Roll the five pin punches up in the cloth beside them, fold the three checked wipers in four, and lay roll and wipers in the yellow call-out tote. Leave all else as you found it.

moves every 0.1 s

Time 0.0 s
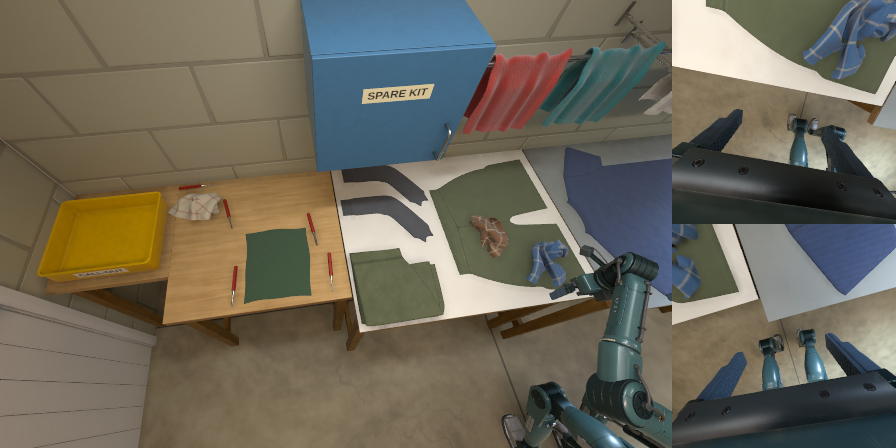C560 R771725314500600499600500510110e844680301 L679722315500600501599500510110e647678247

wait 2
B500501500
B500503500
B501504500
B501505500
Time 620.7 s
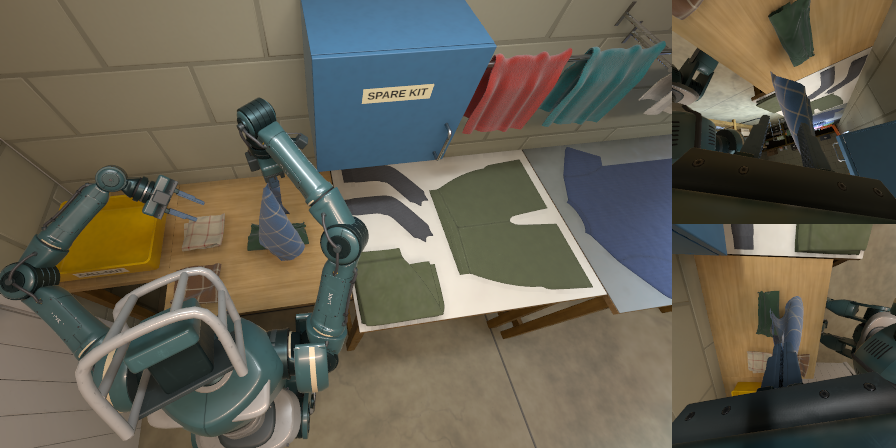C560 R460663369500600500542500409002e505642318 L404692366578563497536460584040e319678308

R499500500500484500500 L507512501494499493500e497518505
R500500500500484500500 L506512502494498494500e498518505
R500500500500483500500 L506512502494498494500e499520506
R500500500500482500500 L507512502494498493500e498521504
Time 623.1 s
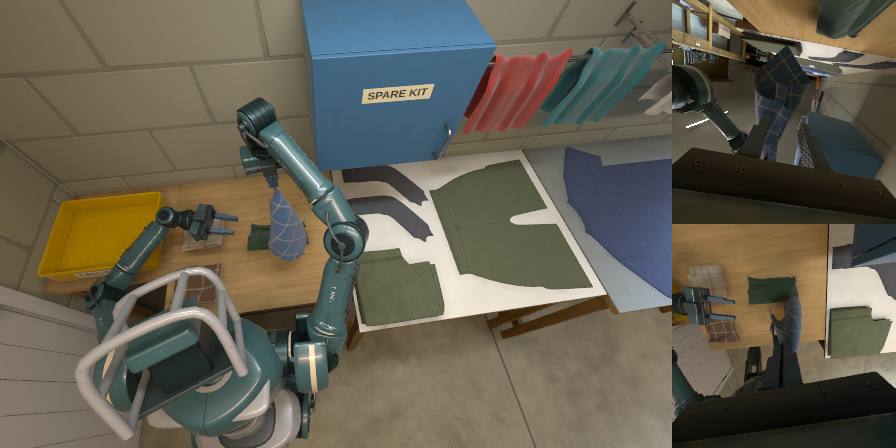C560 R460663369500600500596500526002e506644321 L420724371600504492508500600040e327734312

hold
hold
hold
hold
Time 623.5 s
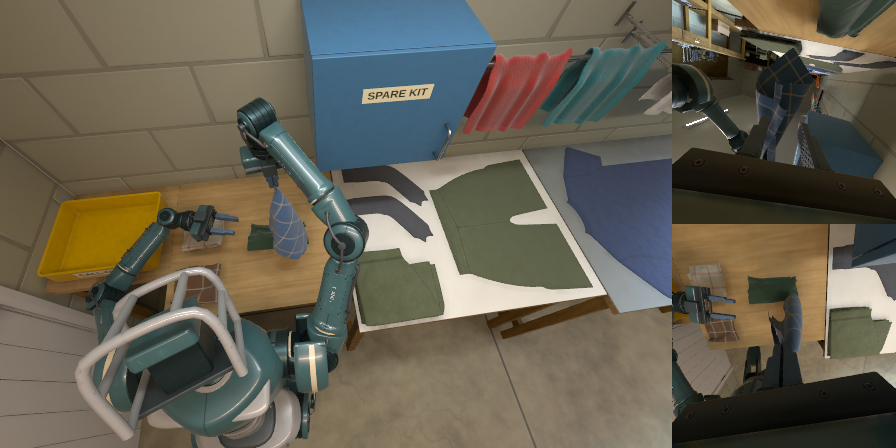C560 R460663369500600500597500526002e506644321 L420724371600503492508500600040e327735312

hold
hold
hold
hold
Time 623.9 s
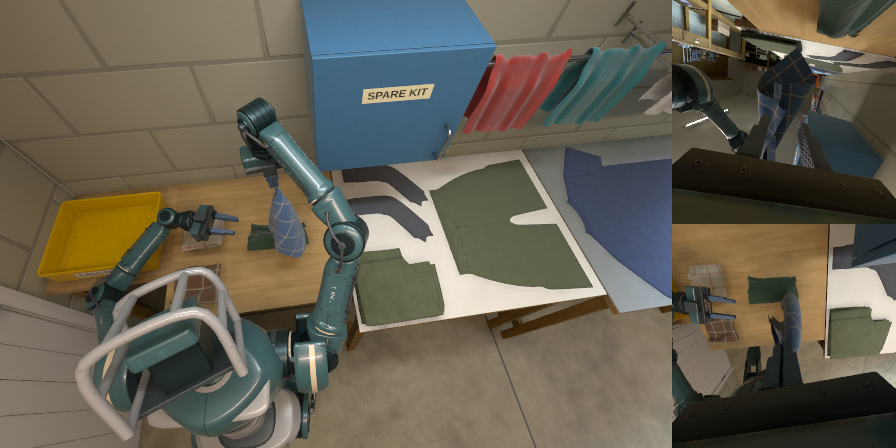C560 R460663369500600500597500526002e506644321 L420724371600503492508500600040e327735312

hold
hold
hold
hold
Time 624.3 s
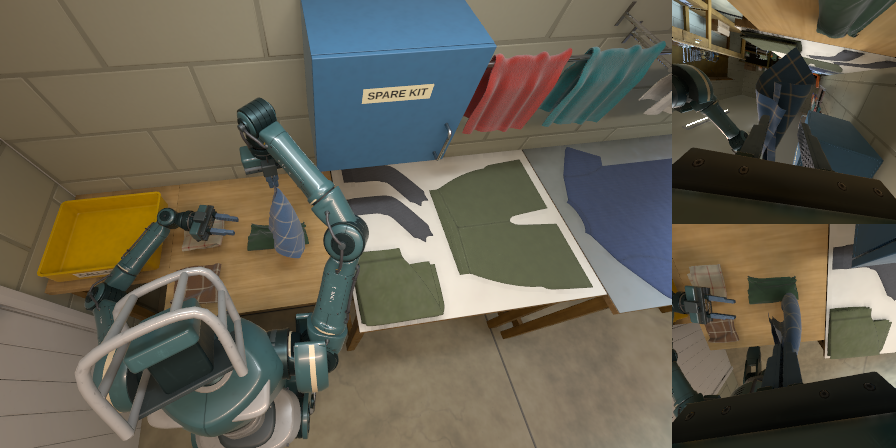C560 R460663369500600500597500526002e506644321 L420724371600503492508500600040e327735312

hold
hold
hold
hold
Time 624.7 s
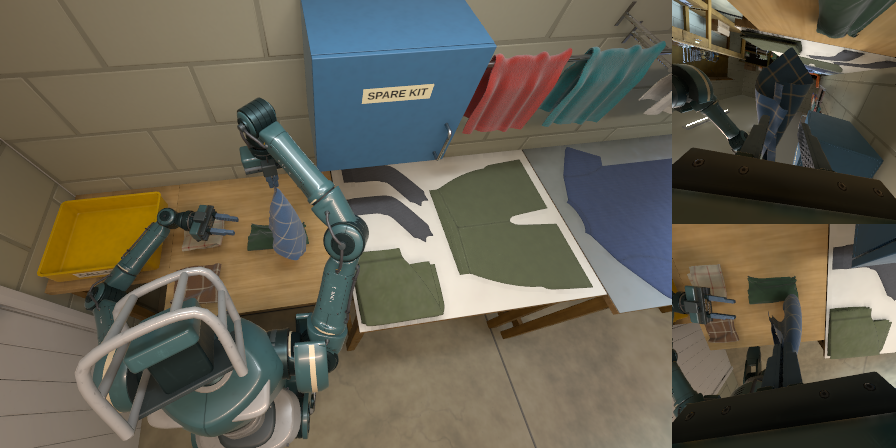C560 R460663369500600500597500526002e506644321 L420724371600503492508500600040e327735312

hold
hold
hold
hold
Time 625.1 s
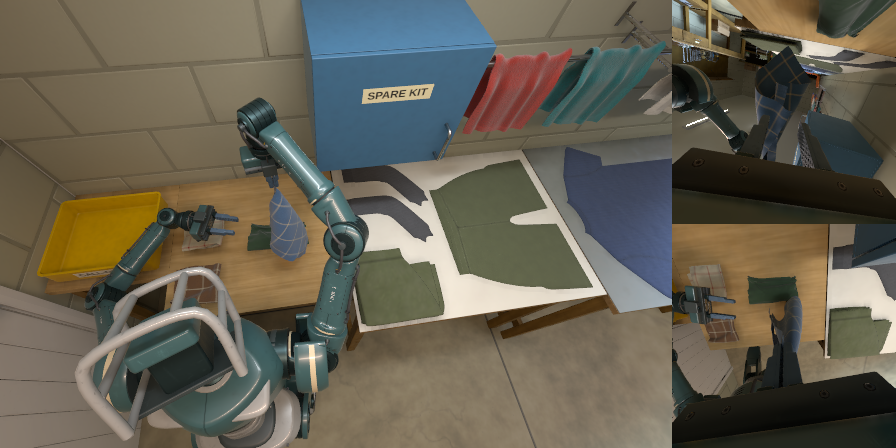C560 R460663369500600500597500526002e506644321 L420724371600503492508500600040e327735312

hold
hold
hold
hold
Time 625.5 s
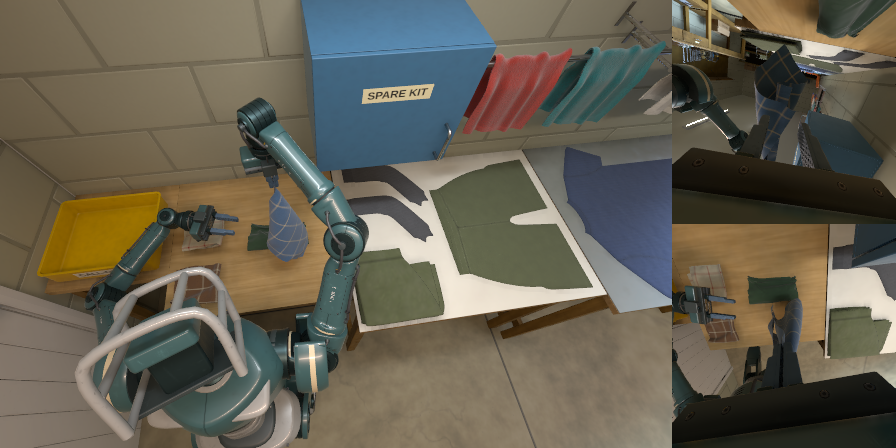C560 R460663369500600500597500526002e506644321 L420724371600503492508500600040e327735312

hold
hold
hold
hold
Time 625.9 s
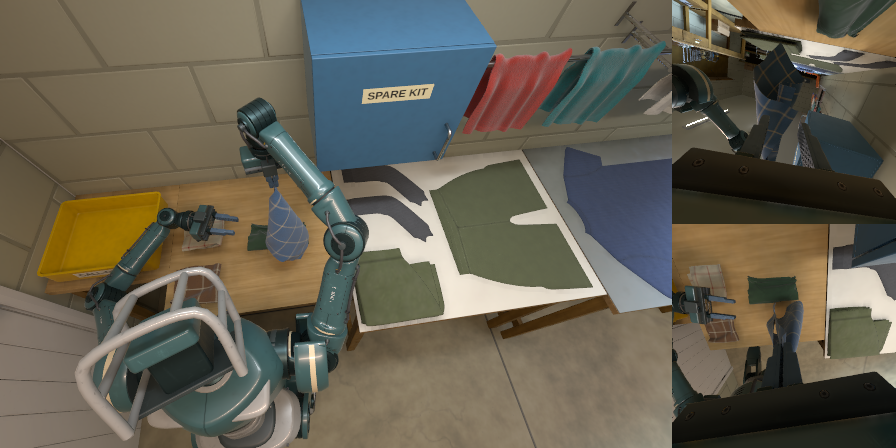C560 R460663369500600500597500526002e506644321 L420724371600503492508500600040e327735312

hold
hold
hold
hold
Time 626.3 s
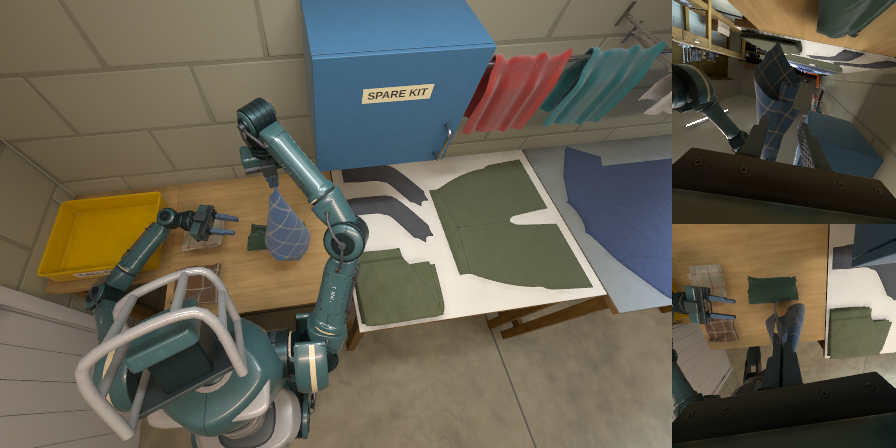C560 R460663369500600500597500526002e506644321 L420724371600503492508500600040e327735312

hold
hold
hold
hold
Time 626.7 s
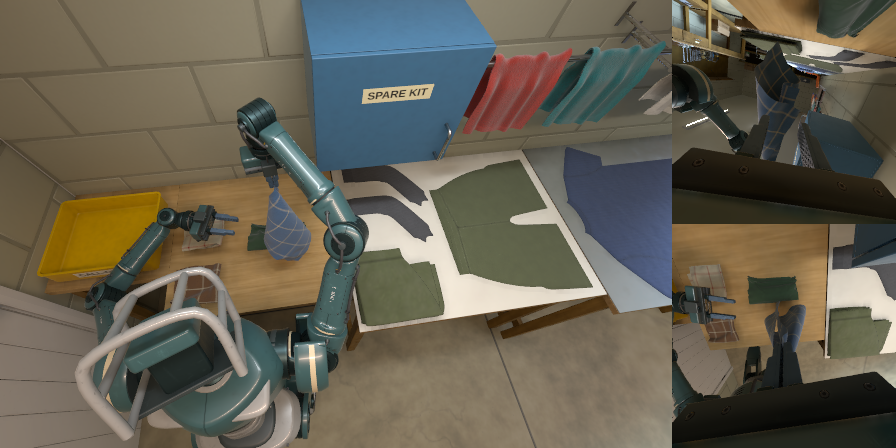C560 R460663369500600500597500526002e506644321 L420724371600503492508500600040e327735312

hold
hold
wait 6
R499500499500499500500 L495500498500504500500
R498500498500498500500 L489499495500508500500e505502503
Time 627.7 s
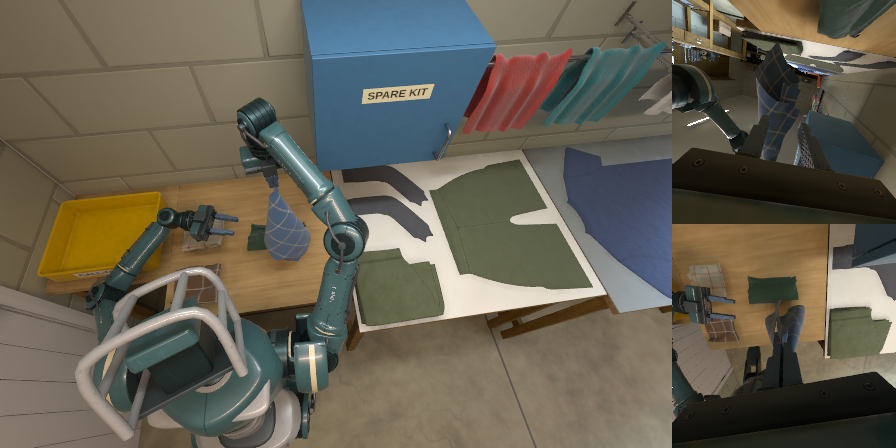C560 R460663368500600500596500526002e506644321 L419724371599503490510500599040e327735312

R496500497500496500500 L487499493500510500500e507505504
R494500496500495500500e497497497 L488500493500510500500e506502505
R491501494500495500500 L488500494500509500500e504498505
R489501492500494500500 L487499494500509500500
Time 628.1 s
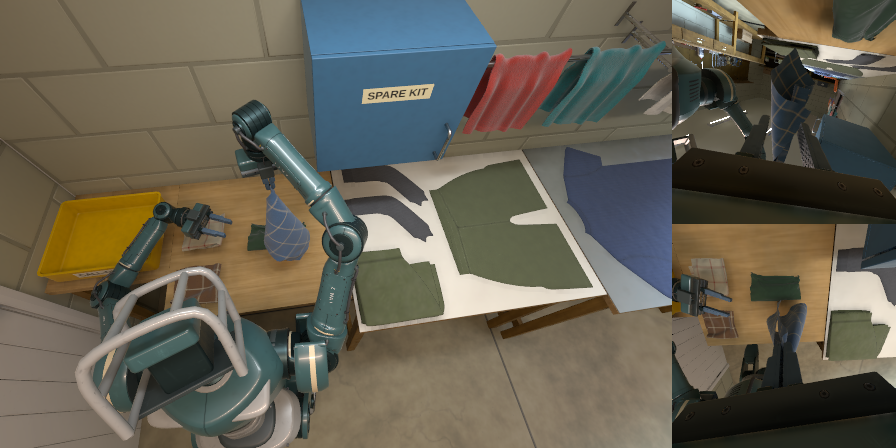C560 R457663367500600500595500533002e505643320 L413723368597503475525500597040e330735314

R488501491500492500500 L487500494500509500500
R487502490500491500500 L487499494500510500500
R486502489500490500500 L487500494500510501500
R485502488500489500500 L487500494500510501500
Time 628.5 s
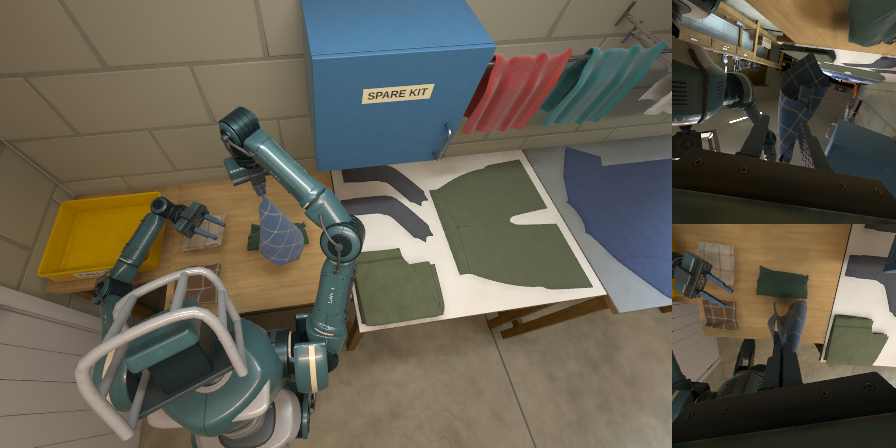C560 R452664362500600500589500545002e504642320 L407723365592504462538500592040e331734316

R484502488500489500500 L487499494500509500500
R483502487500489500500 L487500494500509500500
R483502487500488500500 L487500494500510500500
R482502487500488500500 L487499494500510500500
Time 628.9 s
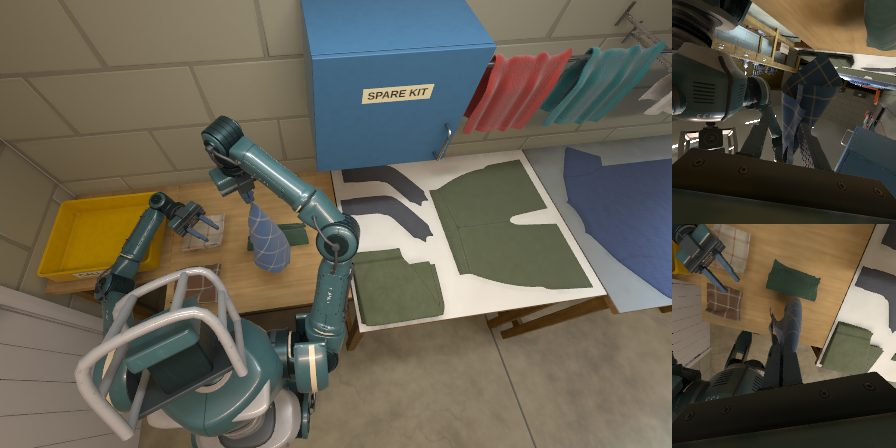C560 R444665357500600500580500559002e501642320 L402723363586504449551500586040e334732319

R482502487500488500500e491497498 L487500494500509500500
R482502486500488500500 L486500494500509500500
R483502487500489500500 L486499493500510500500
R483503487500488500500 L488499494500509500500e501489506
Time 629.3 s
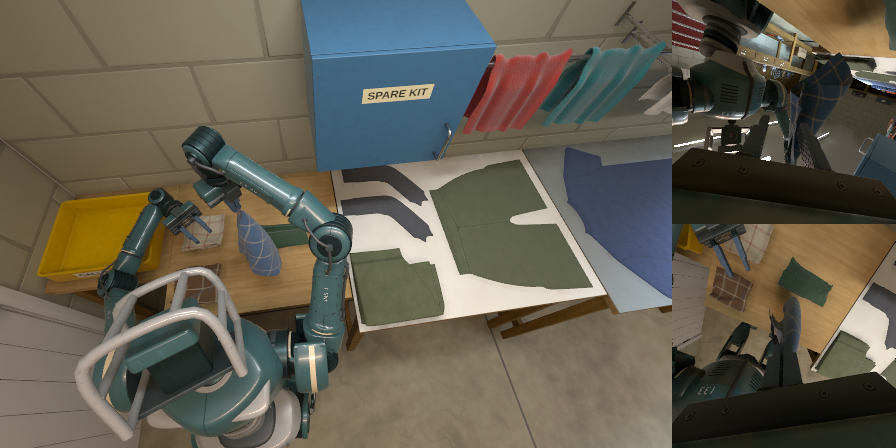C560 R437666352500600500570500571002e497641320 L396723360579503439561500579040e336730322

R483502488500489501500 L493500497500505500500e498489504
R484502488500490501500 L497500499500502500500e499494502
R485502489500490500500
R487502490499490500500
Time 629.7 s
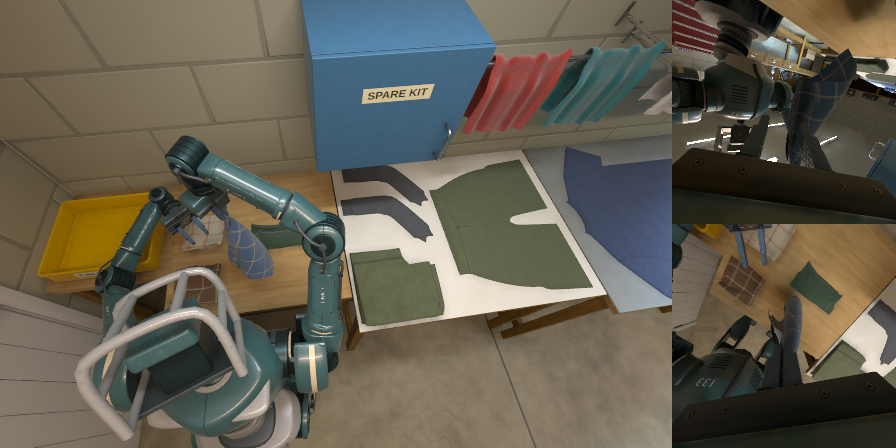C560 R429667346500600500556500583002e494641320 L394723359575503434567500575040e335727323

R488501491499492500500
R489501492500493500500
R491501493500494500500
R493501495500495500500
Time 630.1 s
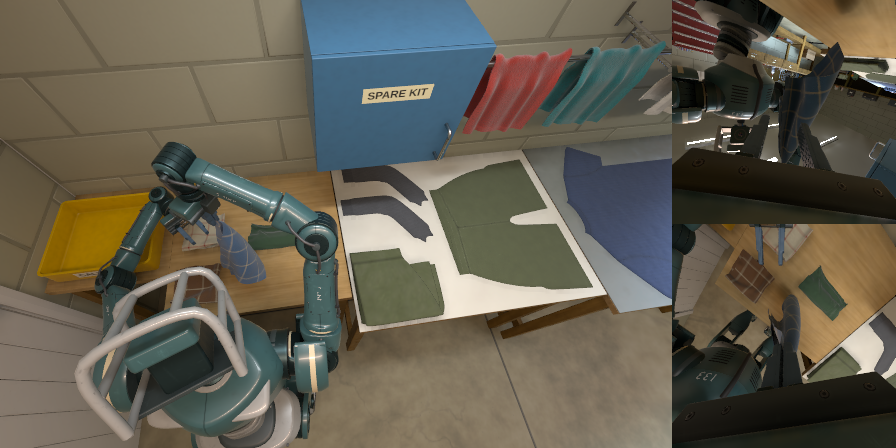C560 R424668342500600500547500589002e490641320 L394723359575503433567500575040e335727323

R495501497500496500500
R497500498
hold
R500500499
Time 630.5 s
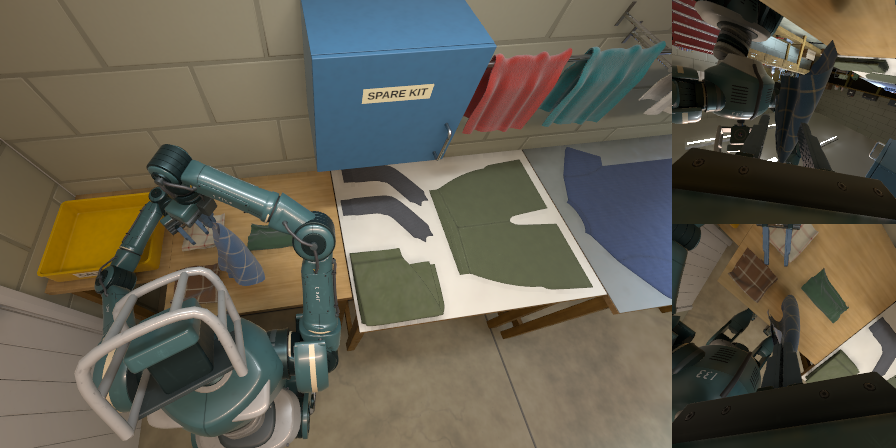C560 R423668342500600500543500590002e489641320 L394723359575503433567500575040e335727323

hold
hold
hold
hold
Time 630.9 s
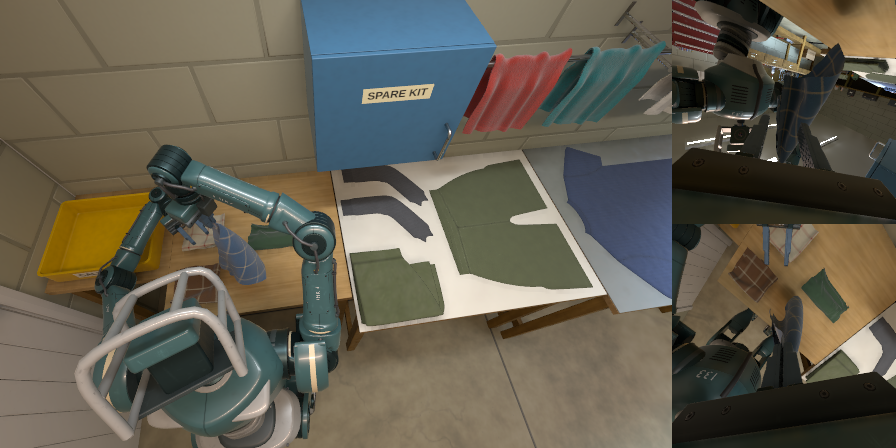C560 R423668341500600500544500590002e489641320 L394723359575503434567500575040e335727323

hold
hold
hold
hold
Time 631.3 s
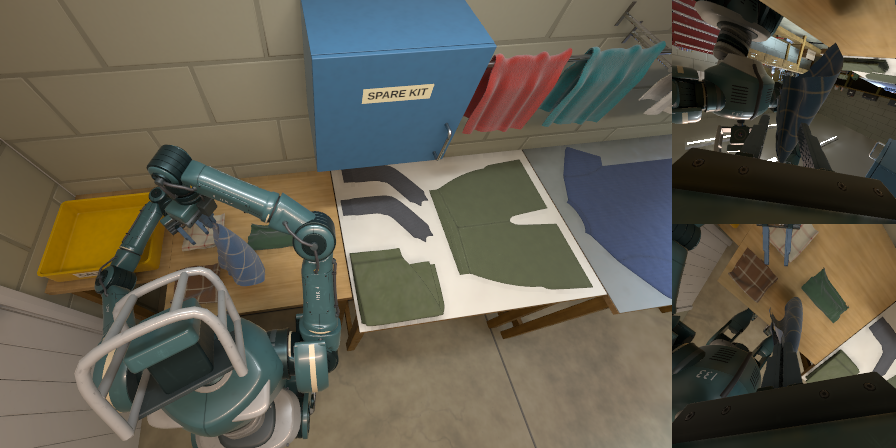C560 R423668341500600500544500590002e489641320 L394723359575503434567500575040e335727323

hold
hold
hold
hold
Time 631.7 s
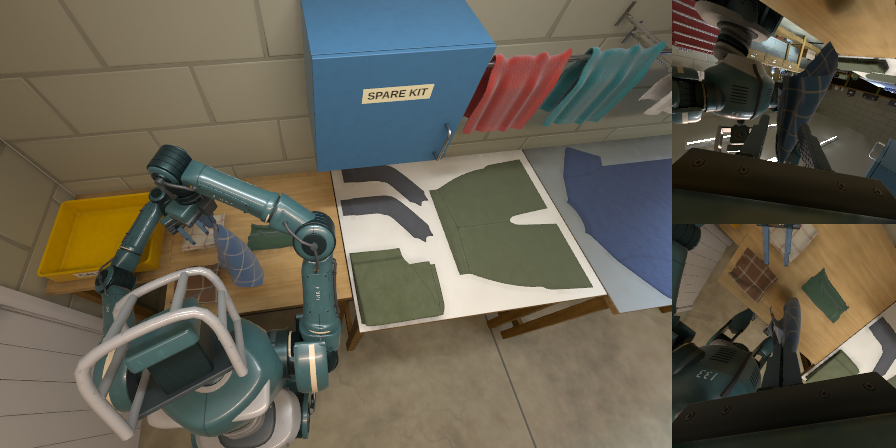C560 R423668341500600500544500590002e489641320 L394723359575503434567500575040e335727323

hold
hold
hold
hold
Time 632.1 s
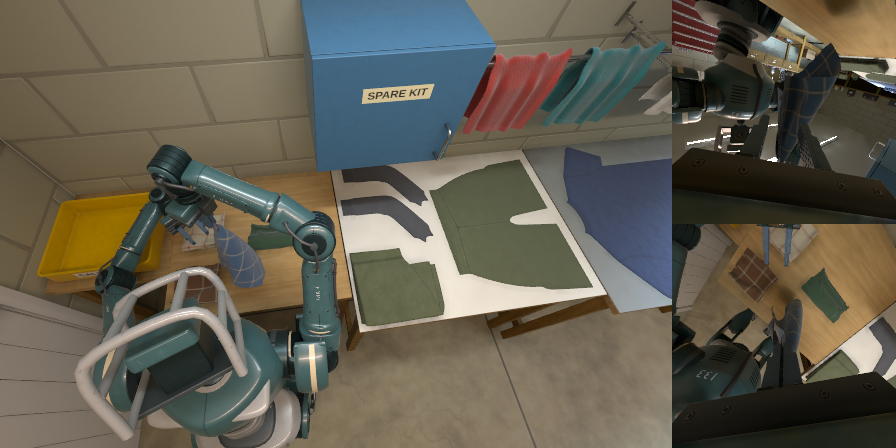C560 R423668341500600500544500590002e489641320 L394723359575503434567500575040e335727323

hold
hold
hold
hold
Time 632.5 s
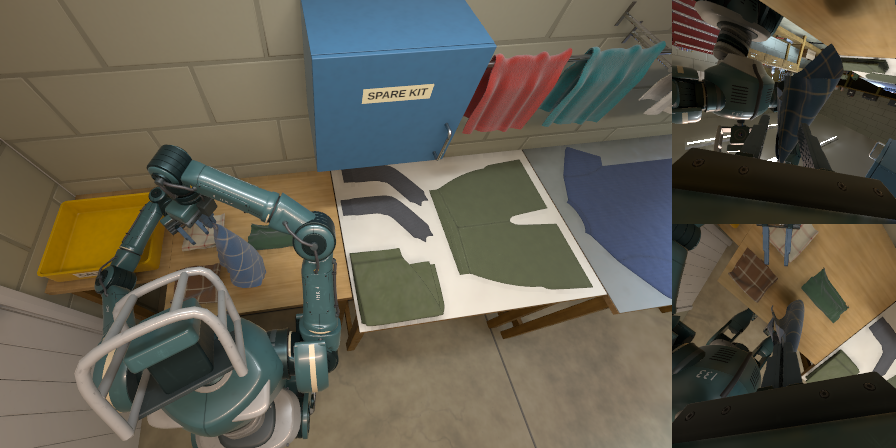C560 R423668341500600500544500590002e489641320 L394723359575503434567500575040e335727323

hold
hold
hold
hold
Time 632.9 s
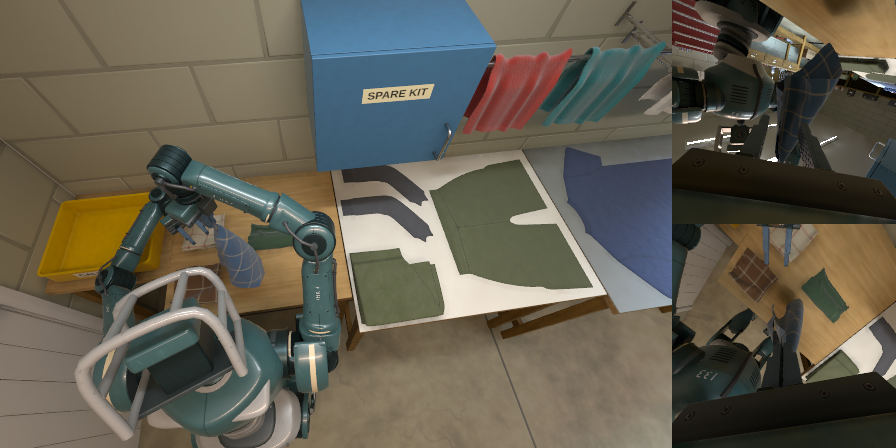C560 R423668341500600500544500590002e489641320 L394723359575503434567500575040e335727323

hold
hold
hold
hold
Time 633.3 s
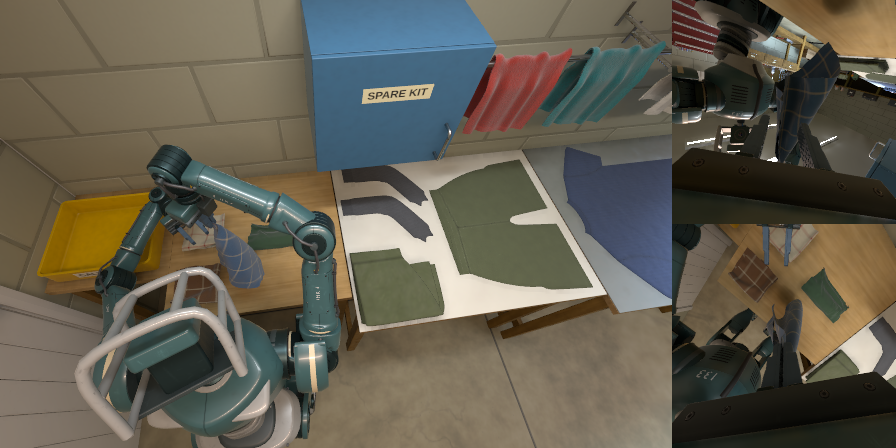C560 R423668341500600500544500590002e489641320 L394723359575503434567500575040e335727323

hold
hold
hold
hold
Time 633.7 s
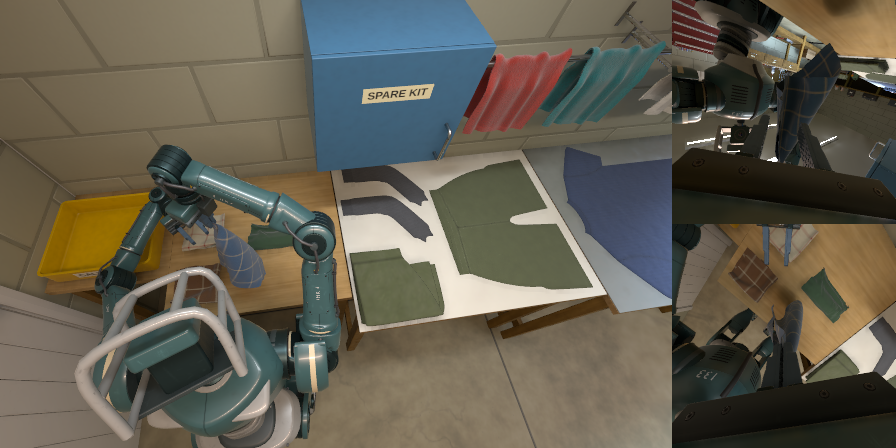C560 R423668341500600500544500590002e489641320 L394723359575503434567500575040e335727323

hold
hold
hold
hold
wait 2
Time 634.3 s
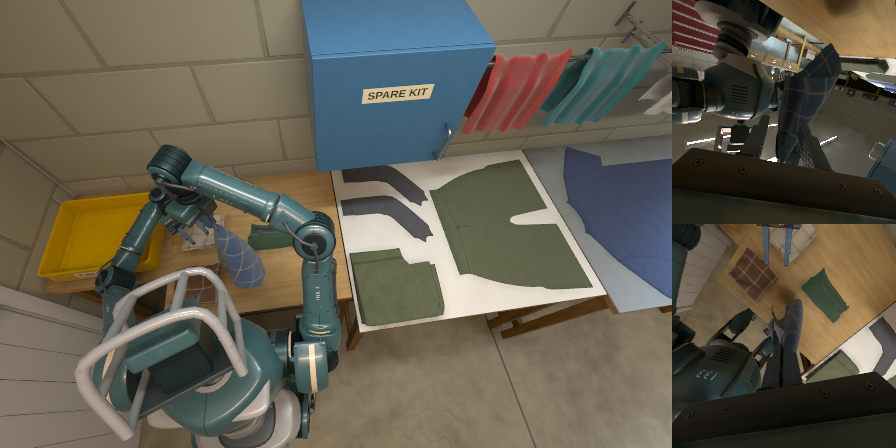C560 R423668341500600500544500590002e489641320 L394723359575503434567500575040e335727323

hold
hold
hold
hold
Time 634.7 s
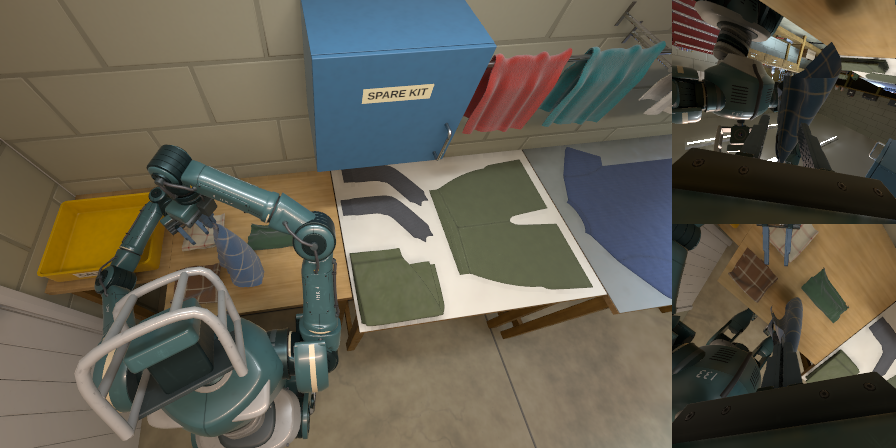C560 R423668341500600500544500590002e489641320 L394723359575503434567500575040e335727323

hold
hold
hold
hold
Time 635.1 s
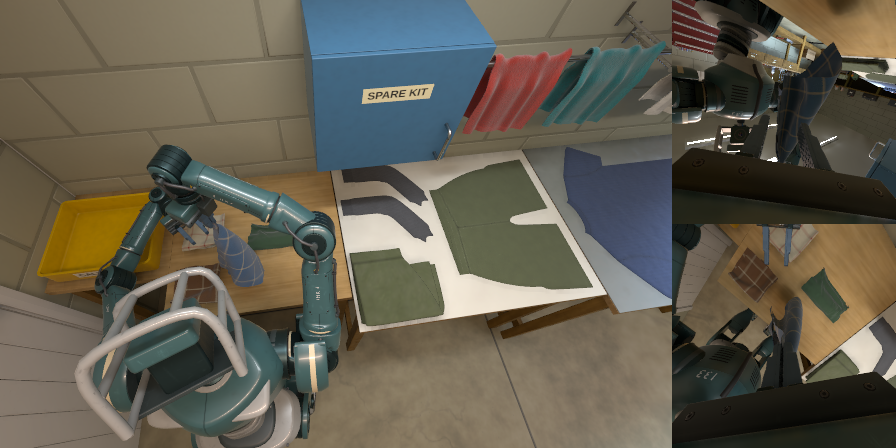C560 R423668341500600500544500590002e489641320 L394723359575503434567500575040e335727323

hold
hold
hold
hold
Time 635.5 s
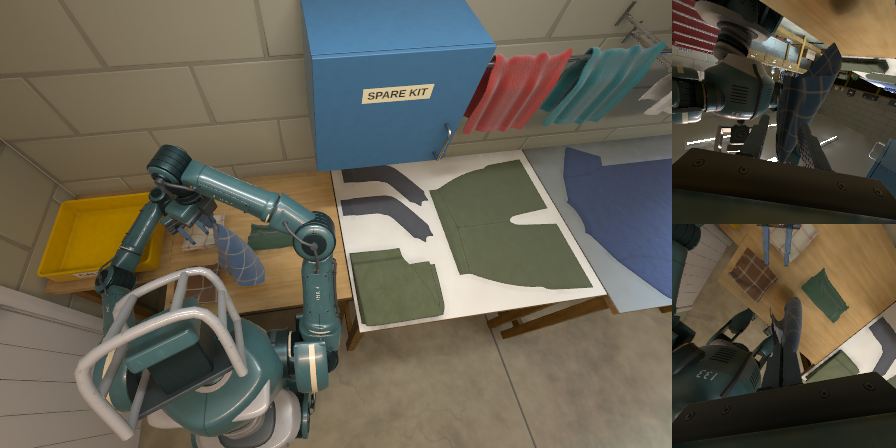C560 R423668341500600500544500590002e489641320 L394723359575503434567500575040e335727323

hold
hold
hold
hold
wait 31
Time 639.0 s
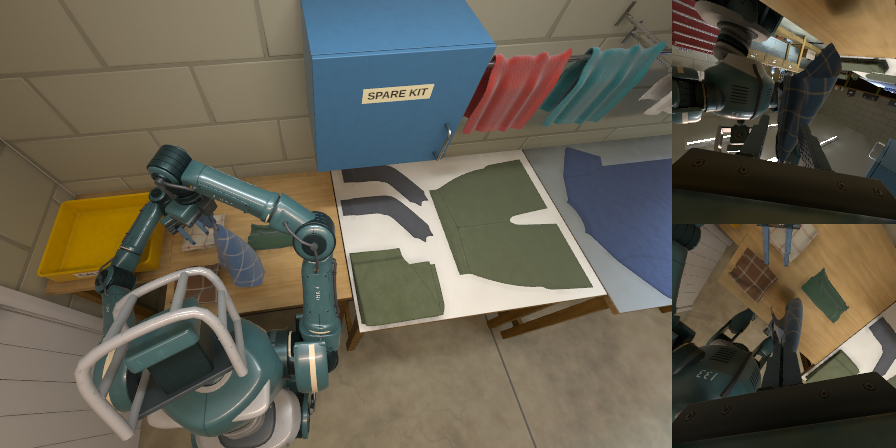C560 R423668341500600500544500590002e489641320 L394723359575503434567500575040e335727323

L503503495500497500500
L505507489500494500497
L505508487500493500500
L506508488500493500500
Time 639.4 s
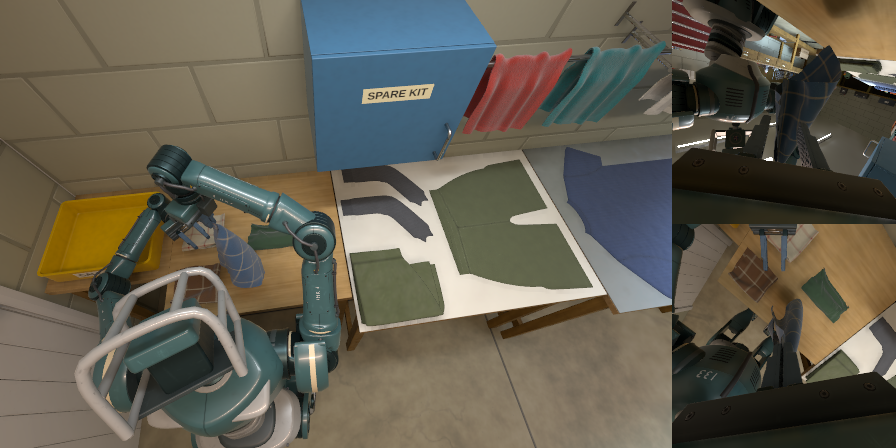C560 R423668341500600500544500590002e489641320 L395725356578504438562500578037e330730317

L507508488500493500500
L506508488500493500500
L506508488500493500500
L506508488500493500497
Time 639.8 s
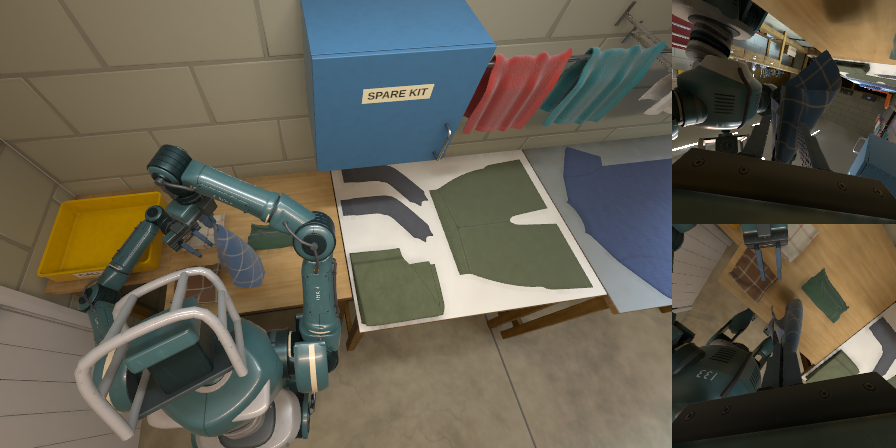C560 R423668341500600500544500590002e489641320 L398729350585504448552500585037e324733309

L506508488500494500500
L505507489500494500500e493511482
L503504494500496500500
L501502498
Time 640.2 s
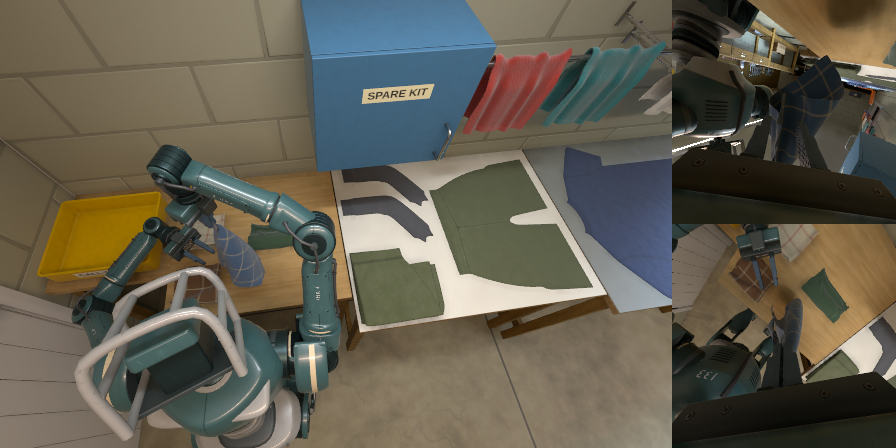C560 R423668341500600500544500590002e489641320 L400731346589504455545500589034e320737302

hold
hold
hold
hold
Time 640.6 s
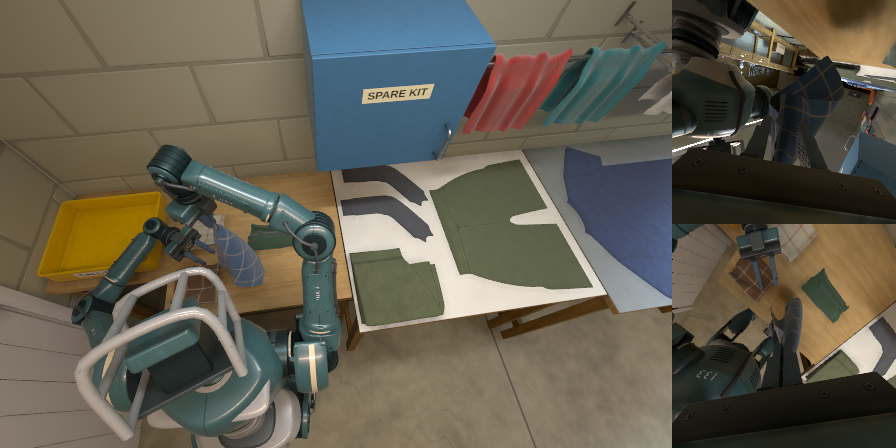C560 R423668341500600500544500590002e489641320 L400732346589504455545500589034e320737302

hold
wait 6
L507502495500497500500
L513503490500494500500
L515504488499493500500
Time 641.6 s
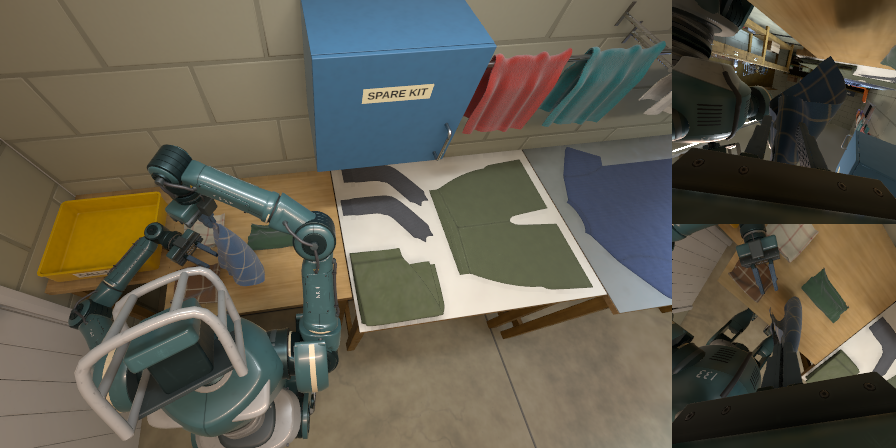C560 R423668341500600500544500590002e489641320 L404733343592504460540500592034e319737299

L515504488500493500500
L516504488500493500500
L515504489500493500500
L515505489500493500500
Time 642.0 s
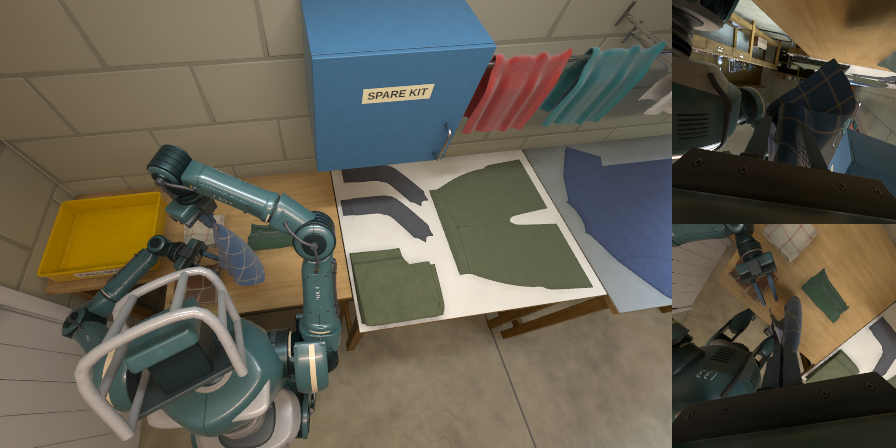C560 R423668341500600500544500590002e489641320 L411734338595504470530500595034e316738293

L514504489500494500500
L508502493
L503501498500499500500
hold
hold
